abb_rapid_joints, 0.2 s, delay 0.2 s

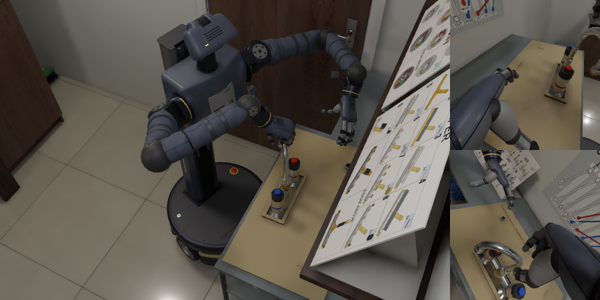R joints 125 38 -92 113 105 -64 30, 442 -27 280, 1 1 -100, 65 76 1, 20, tips 15 22 124, 15 71 125, 6 43 74, -10 40 66, -21 39 60. L joints 59 74 -49 111 116 -62 13, 456 223 150, -30 -53 -79, -87 49 1, 96, tips 15 34 109, 21 -127 109, 4 -128 111, -13 -128 107, -29 -120 89. Torso joints 620. Base. Camera 1143 -833 1556, -49 40 -77, 69 73 -7
T_ROB_R: MoveAbsJ [124.6,37.9,-91.9,112.5,104.8,-63.8,29.8], vmax, fine, tool0;
T_ROB_R: g_MoveTo 20.1;
T_ROB_R: Set_thumb [15.0,21.9,124.4];
T_ROB_R: Set_index [15.1,70.7,125.1];
T_ROB_R: Set_middle [6.1,43.2,74.0];
T_ROB_R: Set_ring [-10.0,40.2,66.3];
T_ROB_R: Set_little [-21.0,39.2,59.9];
T_ROB_L: MoveAbsJ [58.8,74.1,-48.9,111.1,116.3,-61.7,13.3], vmax, fine, tool0;
T_ROB_L: g_MoveTo 96.0;
T_ROB_L: Set_thumb [14.8,33.9,108.8];
T_ROB_L: Set_index [21.4,-126.7,109.5];
T_ROB_L: Set_middle [3.9,-127.9,110.9];
T_ROB_L: Set_ring [-12.5,-127.7,106.9];
T_ROB_L: Set_little [-29.5,-120.4,88.9];
Set_torso [620.0];
Set_base [0.0,0.0,0.0];

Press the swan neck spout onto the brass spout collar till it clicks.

T_ROB_R: MoveAbsJ [124.8,34.5,-91.8,111.6,103.3,-63.8,30.7], vmax, fine, tool0;
T_ROB_R: g_MoveTo 20.0;
T_ROB_R: Set_thumb [15.3,22.0,123.9];
T_ROB_R: Set_index [15.2,71.1,125.2];
T_ROB_R: Set_middle [6.0,43.3,74.5];
T_ROB_R: Set_ring [-10.2,40.2,66.2];
T_ROB_R: Set_little [-20.7,39.2,60.1];
T_ROB_L: MoveAbsJ [58.6,78.0,-48.4,112.9,112.1,-61.9,10.9], vmax, fine, tool0;
T_ROB_L: Set_thumb [14.9,33.7,109.0];
T_ROB_L: Set_index [21.4,-127.5,109.6];
T_ROB_L: Set_middle [4.0,-127.3,111.1];
T_ROB_L: Set_ring [-12.5,-127.8,106.9];
T_ROB_L: Set_little [-30.2,-122.6,85.5];
